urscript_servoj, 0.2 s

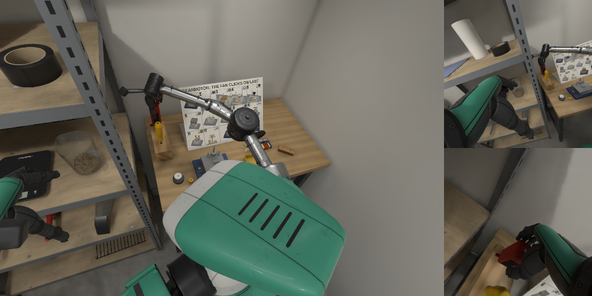R joints 115 17 -91 58 69 -82 60, 696 -103 200, 0 1 -100, 95 -32 0, 65, tips 15 6 125, 21 85 125, 4 86 125, -13 87 122, -27 84 110. L joints 120 72 -28 112 115 -110 51, 278 254 457, 14 -37 -92, -96 17 -22, 96, tips 15 12 123, 21 -106 124, 4 -106 125, -12 -107 122, -28 -104 102. Torso joints 213. Base. Camera -8 152 850, 44 -45 -77, -61 -78 11
servoj([2.0057, 0.2976, -1.5797, 1.0135, 1.2011, -1.4334, 1.0494]) # right
rq_move(83) # right
set_thumb([0.015, 0.006, 0.125]) # right
set_index([0.021, 0.085, 0.125]) # right
set_middle([0.004, 0.086, 0.125]) # right
set_ring([-0.013, 0.087, 0.122]) # right
set_little([-0.027, 0.084, 0.110]) # right
servoj([2.0925, 1.2509, -0.4936, 1.9520, 1.9991, -1.9141, 0.8984]) # left
rq_move(0) # left
set_thumb([0.015, 0.012, 0.123]) # left
set_index([0.021, -0.106, 0.124]) # left
set_middle([0.004, -0.106, 0.125]) # left
set_ring([-0.012, -0.107, 0.122]) # left
set_little([-0.028, -0.104, 0.102]) # left
set_torso([0.213])
set_base([0.000, 0.000, 0.0000])

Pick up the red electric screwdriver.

servoj([1.9825, 0.3082, -1.5845, 1.0367, 1.1855, -1.4186, 1.0692]) # right
rq_move(102) # right
set_thumb([0.015, 0.007, 0.125]) # right
set_index([0.021, 0.085, 0.126]) # right
set_middle([0.004, 0.085, 0.125]) # right
set_ring([-0.013, 0.086, 0.122]) # right
set_little([-0.027, 0.088, 0.109]) # right
servoj([2.0919, 1.2519, -0.4932, 1.9522, 1.9994, -1.9136, 0.8974]) # left
set_base([0.000, 0.000, 0.0005])
